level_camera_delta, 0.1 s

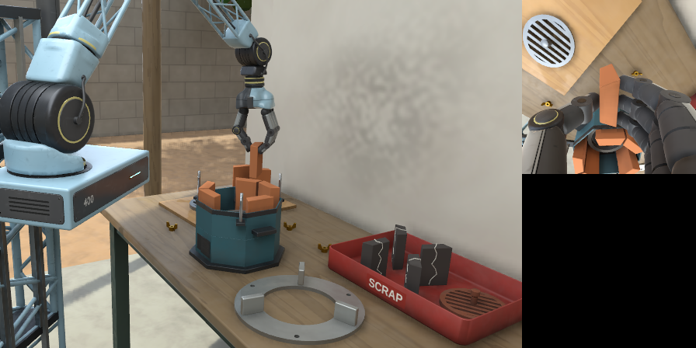R 2 323 1552, 8 100 -1, 97 -8 -24, 20, tips 0 -23 176, 30 19 178, 0 20 178, -30 21 178. Base. Camera 576, 1 26 97, 100 -5 0

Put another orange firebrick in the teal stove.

R510472442499499500485t500527488i500486494m500485494r500487495 B500500500
